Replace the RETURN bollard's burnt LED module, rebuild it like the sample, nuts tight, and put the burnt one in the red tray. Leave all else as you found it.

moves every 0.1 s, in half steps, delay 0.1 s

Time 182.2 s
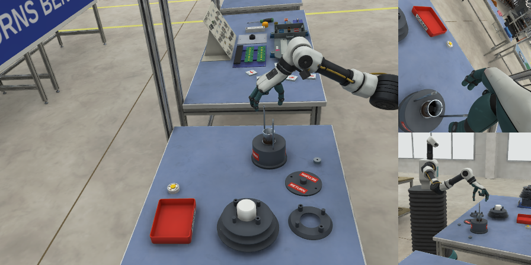C534 R545668534497599516401500483074t515502624i524591625m506591625r490540566l478539559e638653510

hold
hold
R503496497m500499500
Rt500497500i498504500m499490498
Rt500492500i495509500m498468485
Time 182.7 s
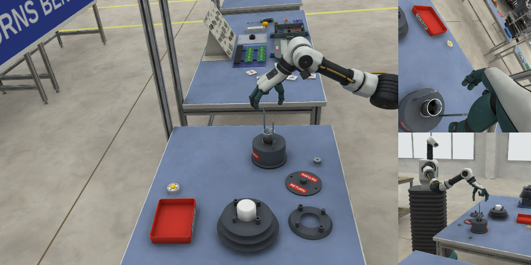C534 R545667535497599517401500483074t515502624i524591625m506591625r490540566l478539559e639653510

Rt500488499i493512499m499456462
Rt500489498i493510498m501466455
Rt500493499m501484469
hold
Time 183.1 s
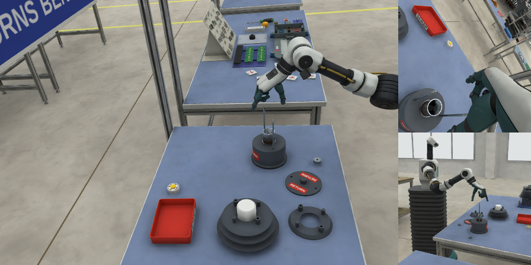C534 R545668535497599517401500483070t515490623i516605624m505545584r490540566l478539559e639653510

Rm501499494
hold
hold
R502518499t500510502i500484502
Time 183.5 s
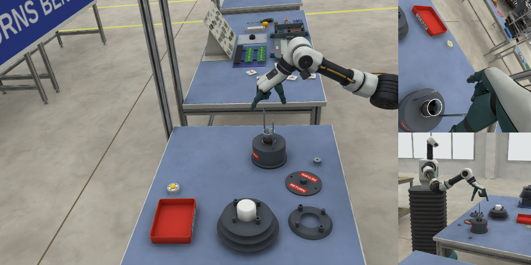C534 R545668535497599517401500483071t515488623i515606624m507543575r490540566l478539559e639653510

R503544497t500516502i500483502
R505568497t500515501i500485501
R504574499t500510500i500490500
R504578499t500508499i500496500
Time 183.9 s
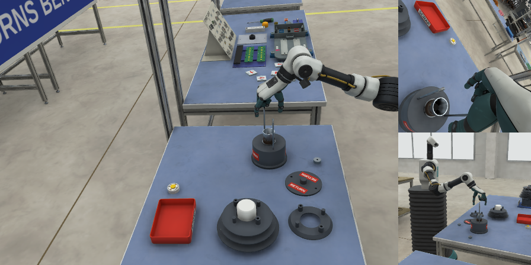C534 R545677534497599517401500483047t515503625i515588626m507543574r490540566l478539559e641656510

R503578497t500503500i500496500
R503568497t500504500i500498500
R502554499t500502500
R502536499t500510499i501490499m500500498r500500498l501500499
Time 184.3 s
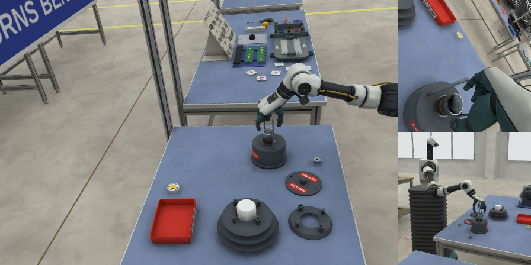C534 R545692534497599517401500483039t515509625i515583626m507543574r490540566l478539559e644661509

R504522499t500502500i500496500m499500500r501500500l501500500
R503508497t500512499i501488499m500500498r500500498l501501499
Rt499497500i499505500m500500501r500500501l500500501
hold
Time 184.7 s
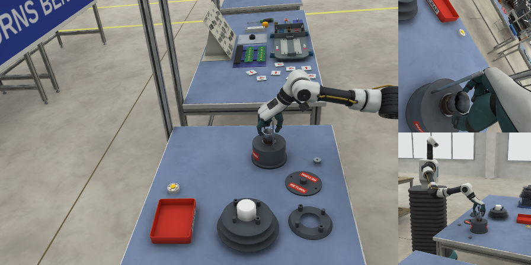C534 R545697535497599517401500483027t515517624i516574625m506543573r490540565l479539558e645663508

R502496499t500493500i499509500
Rt500497500i500503500
Rt500506500i500495500
Ri500495500
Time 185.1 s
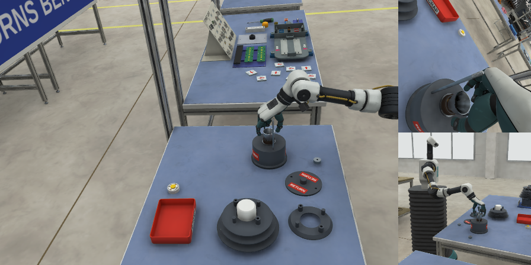C534 R545697535497599517401500483036t515511624i515582625m506543574r490540566l479539560e645663508

Rt500506500i500495500
Rt500504500i500495500
Rt500503500i500495500
Rt500503500i500495500
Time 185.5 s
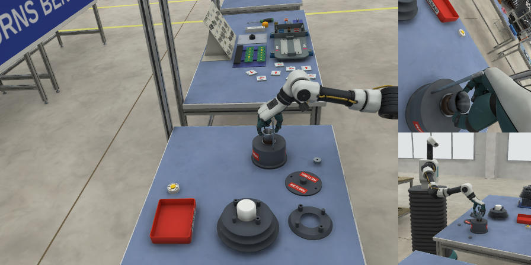C534 R545697535497599517401500483025t515518624i515575625m506543574r490540566l479539560e645663508

Rt500501500i500498500
Rt501506499i501494499m500500498r500500498l500500498
Rt501508499i501492499m500500497r500500497l501500497
Rm500500497
Rt501509499i501491499m500500497r500500497l501501497
Rm500500497r500500497
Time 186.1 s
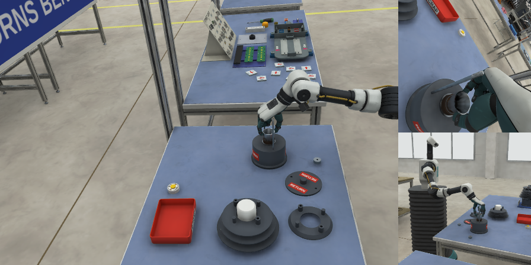C534 R545697535497599517401500483024t515519624i515573625m506543571r490540563l479539556e645663508

Rm500500497l500500498
Rm500500497r500500497l500500498
hold
R502492499m500500497r500501497l500501498
R502472499
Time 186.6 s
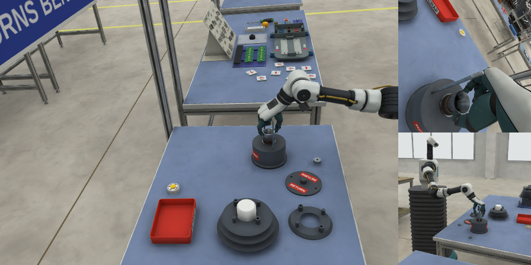C534 R545697535497599517401500483024t515519624i515573626m506543567r490540559l479540554e645663508

R503448497m500500497l500501498
R503430497m500501498r499501498
R504424499
R502418499
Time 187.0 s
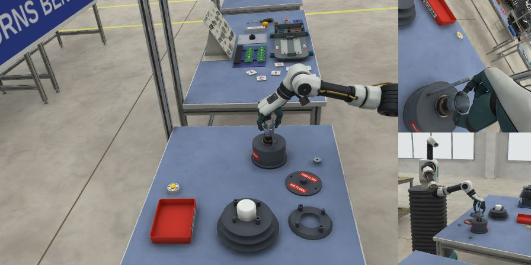C534 R545690534497599517401500483024t515519624i515574626m507544564r490541557l478541552e644661510

R502420499m500501499r500502499l500501499
R502420499
R502420499
R501418496
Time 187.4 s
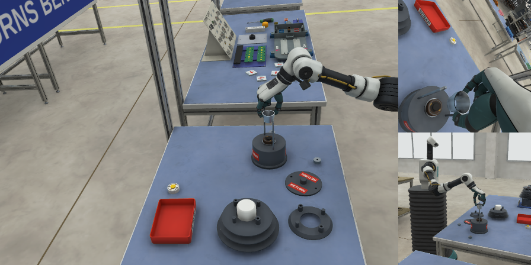C534 R545675535497599517401500483025t515519624i515574626m506545563r490543556l478542551e641655511

R496424493
R466454480
R437494461
R428540440
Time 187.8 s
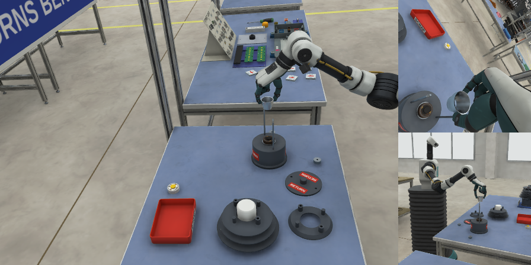C534 R541661533497599517401500483025t515519624i515574626m506545563r490543556l478542550e629651502

R440568433
R463588432
R481592432
R499596432
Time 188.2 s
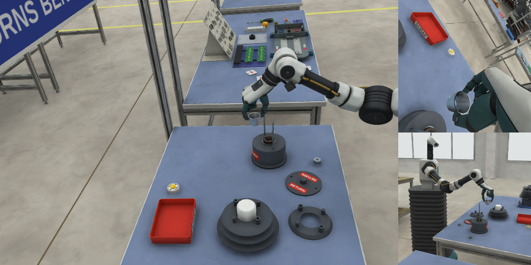C534 R530673522497599517401500483025t515519624i515574626m506545563r490543556l478542550e623655493

R510598430
R521600437
R526600442
R527602453
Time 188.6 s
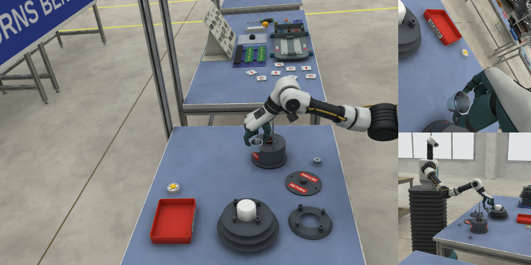C534 R531695508497598517401500483025t515519624i515574626m506545563r490543556l478542550e632672487

R526598461
R520590474
R514576485500498500500
R507552496
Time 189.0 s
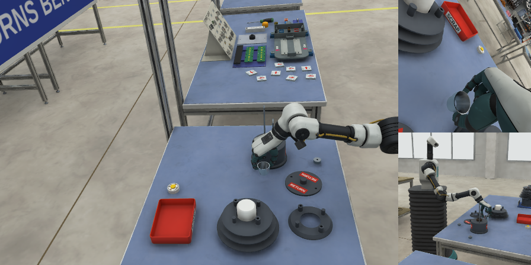C534 R535713501497599517401500483025t515519624i515574626m506545563r490543556l478542550e637679484

R505534497
R502514499
hold
hold
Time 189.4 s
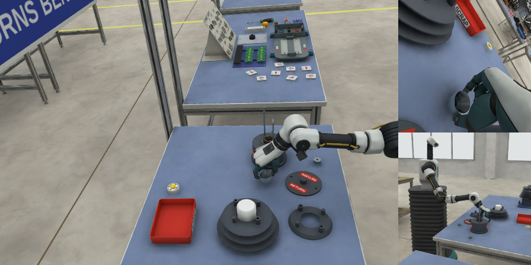C534 R536721501497598517402500482025t515519624i515573626m506545563r490543556l478542550e639681483

Rt500507499i501493499
Rt500502500i500498500
Rt500499500i500501500
Rt500497500i500503500
R502498499t500495500i500505500
Rt500492500i500509500m500499505r500498504l500498504
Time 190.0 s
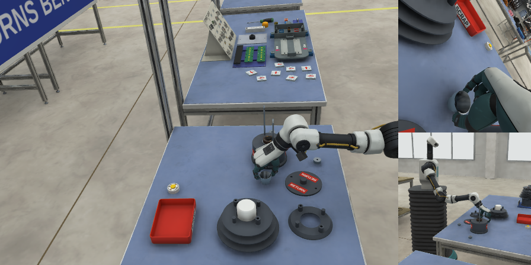C534 R536722501497599517402500482028t515517625i515576626m506545563r490543556l478542550e639681482

Rt500495500i500506500m500499506l500499503
Rm500500506r500498507l501498506
R502490499m500500506r500500504l501499503
R502468499m500500505r500500502l500500502
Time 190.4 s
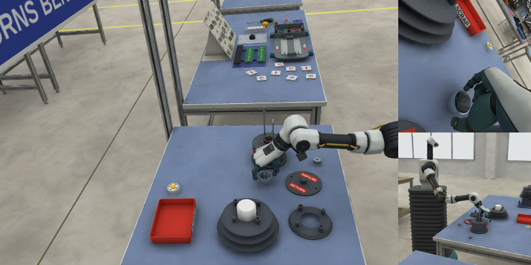C534 R536722501497598517402500482037t515511625i515582626m506544568r490541560l478540554e639681482

R500438500m500499504r500500502l500500502
R495406505
R491388510r500500502
R485382521r500500502l500500502
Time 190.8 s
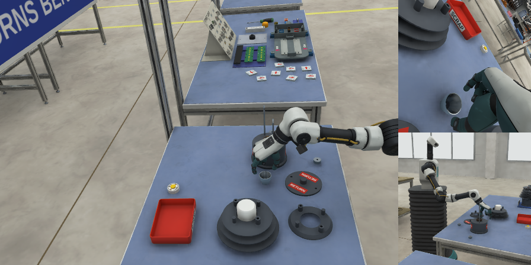C534 R536712501497598517402500482037t515511624i515582626m506543574r490541564l478539558e638679485

R480384534
R477390548500502500500l501500501
R478394559r500499501
R488400571
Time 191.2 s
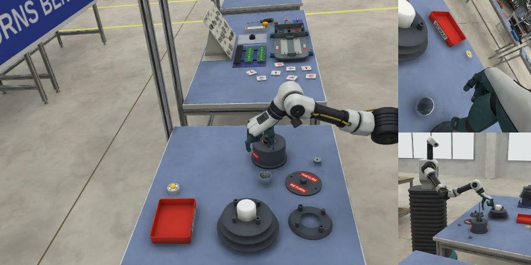C534 R532690507497598517402500483037t515511624i515582626m506543574r490541566l478539559e629669488

R500408578
R526418584
R547432581
R562452568
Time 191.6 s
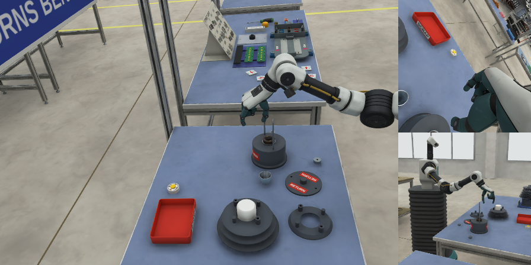C534 R531673522497599517401500483037t515511624i515582626m506543574r490540566l479539559e624655493

R564470550
R557490530
R543500516
R524504503
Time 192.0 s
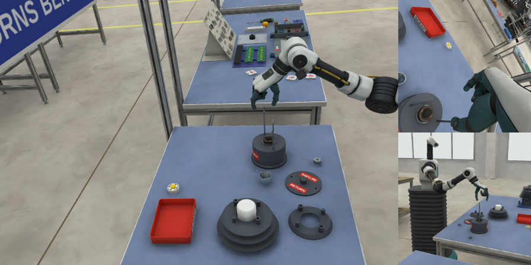C534 R542666534497598517401500483037t515511624i515582626m506543574r490540566l479539559e635653507

hold
hold
hold
hold
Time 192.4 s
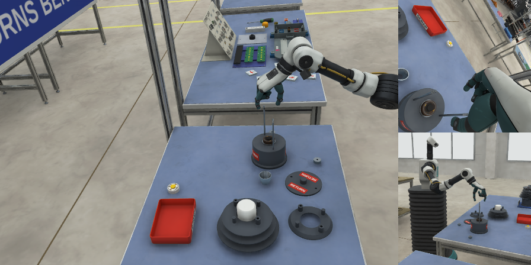C534 R545667535497598517401500483037t515511624i515582626m506543574r490540566l479539559e639653510

R504520499
R502544499
R503568497
R503576497
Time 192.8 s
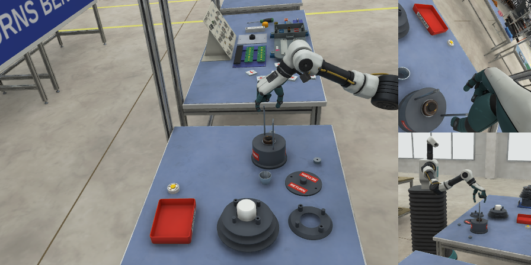C534 R545672535497598517401500483037t515511624i515582626m506543574r490540566l479539559e640654510

R503582497
R502582499
R502580499
R502578499
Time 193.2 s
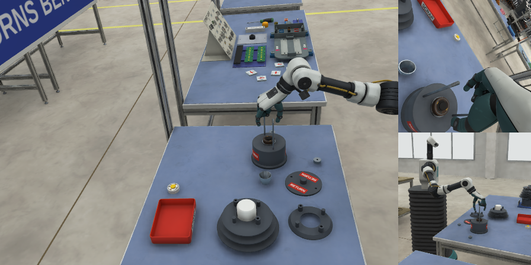C534 R545688535497599517401500483037t515511624i515582626m506543574r490540566l479539559e644660510

R502568499
R503554497
R503534497
R503518497
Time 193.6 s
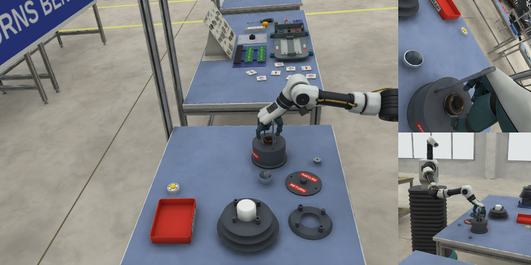C534 R545702535497599517401500483037t515511624i515582626m506543574r490540566l479539559e645665507

R502506499
hold
hold
hold
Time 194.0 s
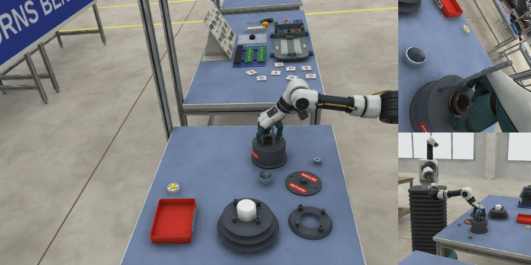C534 R545705535497598517401500483037t515511624i515582626m506543574r490540566l479539559e645666506

Rt500505500i500496500
hold
Ri500495500
Rt500504500i500495500
Rt500504500i500494500
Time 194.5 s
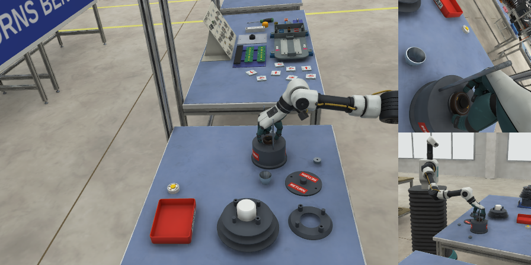C534 R545705534497598517401500483030t515516625i515578626m506543574r490540566l479539559e645666506

Ri500494500
Rt500499500i500494500
Rt500506499i500493499
Rt501520496i502481495m500500498r500500498l500500498
Rt503533490i505470489m500500497r500500497
Rt503536488i505466487m500500497r500500497l500500497
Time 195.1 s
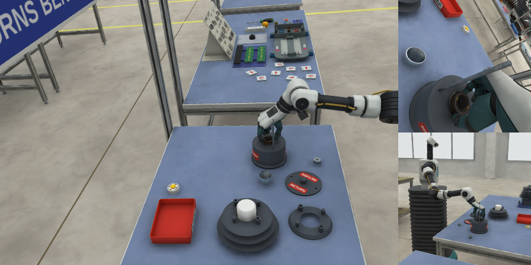C534 R545705535497598517401500483025t515518624i515572626m507543573r490540566l479539559e645666506

Rt504537488i505465486m500500497r500500497
Rt503536488m500500497r500500497l501501498
Rm500500497r500500497l501501498
Rt506536488m500500497r500500497l501501498
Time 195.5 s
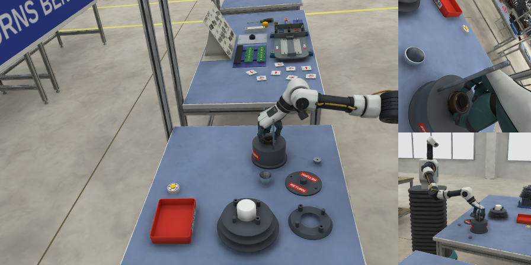C534 R545705535497598517401500483023t513520624i517571626m507543569r490540562l479540556e645666506

hold
R504490499t508536488m500500497r500501497l500500498
R504486499
R502480499m500501497l500500498
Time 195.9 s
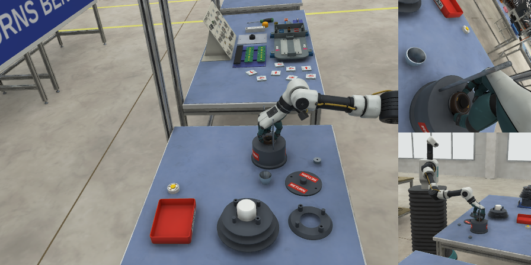C534 R545705534497599517401500483023t513519624i515571625m507543566r490540559l479541553e645666506

R502478499
R503474497i505466487r499501499l500501499
R505476497
hold
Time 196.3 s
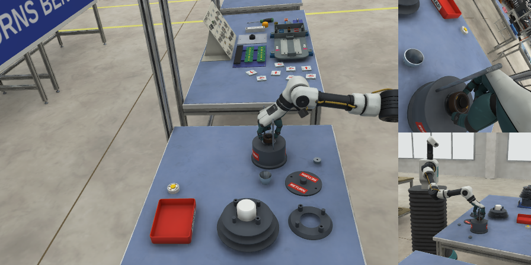C534 R545702535497598517401500483023t518519624i515571625m507544563r490541557l479541552e645665507

R502494499t502536488m500501499r500501499
hold
hold
hold
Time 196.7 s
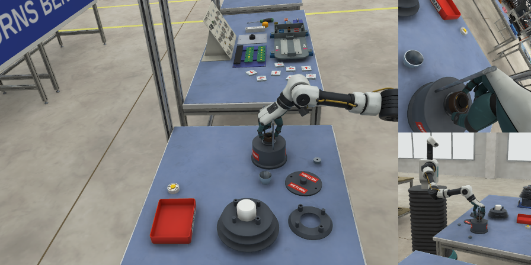C534 R545701535497598517401500483024t517519624i516571625m507545562r490542556l478542551e645665507

R502472499
R502448499
R502424499
R503420497
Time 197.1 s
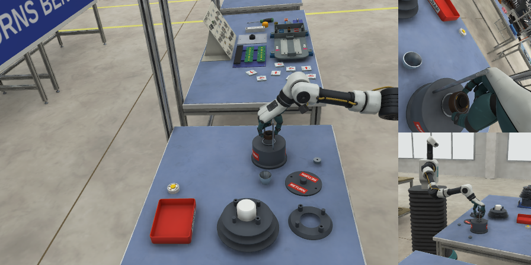C534 R545695535497598517401500483024t517519624i516571625m507545562r490542556l478542551e645662509

R503414497
R502412499
R502412499
R502412499
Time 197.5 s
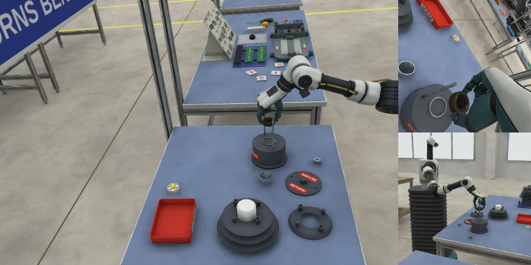C534 R545680534497598517401500483024t517519624i516571625m507545562r490542556l478542551e642657510

R502406499t501536488r500501499
R502404499
R503406497
R503412497
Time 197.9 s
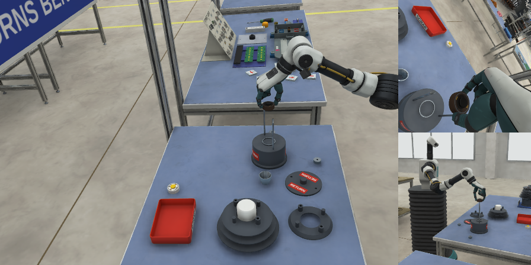C534 R545664535497598517401500483024t516519624i516571625m507545562r490543556l478542551e637652510

R504426499
R503442497
R505468497
R502486499
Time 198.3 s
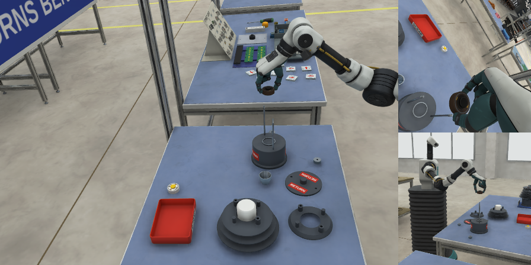C534 R545650535497598517401500483024t515519624i516571625m507545562r490543556l478542551e631646507

hold
R502496499
hold
Rt505536488 B500499503
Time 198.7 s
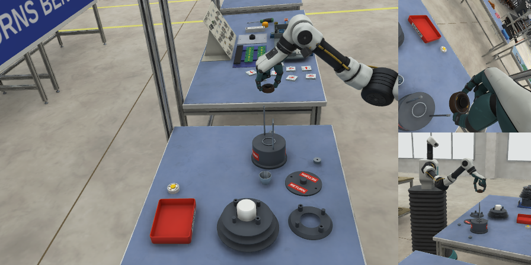C534 R545649535497598517401500483024t515520624i516571625m507545562r490543556l478542551e630645506

B500495511
B500488524
B501481537
B502476549
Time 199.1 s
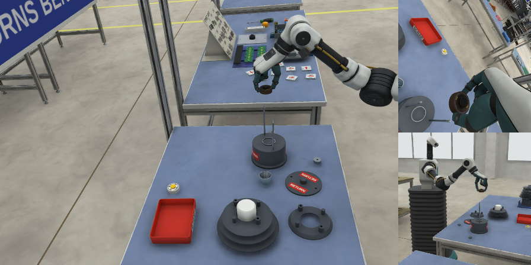C534 R541648531496598517402500480024t516519624i516571625m507545562r490543556l478542551e626645506

B502471560
B502467567
B503463575
B504461579
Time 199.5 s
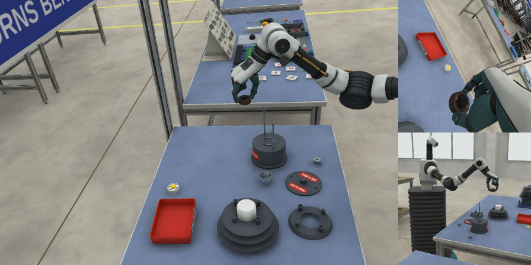C534 R519649516494599516406500465024t516519624i516571625m507545562r490543556l478542551e608645504

B504460581
B503460581
B503462580
B503464574
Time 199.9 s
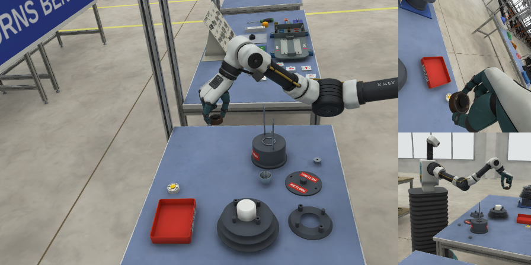C534 R491649484490599514419500442024t516519624i516571625m507545562r490543556l478542551e578645494

B503467568
B502471559
B502477548
B501482537
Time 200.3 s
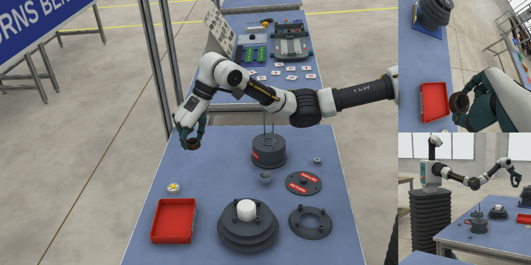C534 R478649460488598512429500429024t516519624i516571625m507545562r490543556l478542551e564645485

B501488524
B500495511
hold
hold
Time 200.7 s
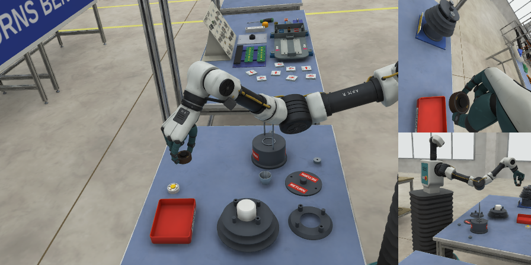C534 R473649447487598511435500424024t516519624i516571625m507545562r490543556l478542551e557645480

hold
hold
hold
R502496500
